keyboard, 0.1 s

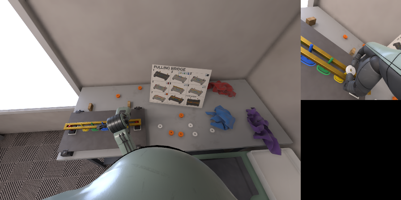R -168 713 371, 1 100 2, -6 -2 100, 13, tips 23 34 128, 24 78 130, 8 53 78, -13 50 70. Base. Head 10 53. Camera 828, 0 80 61, 100 0 0

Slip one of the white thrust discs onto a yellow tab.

> f6 x3 thumb 0 -1 1 index -1 -1 -1 middle 0 1 -2 ring 0 1 -2
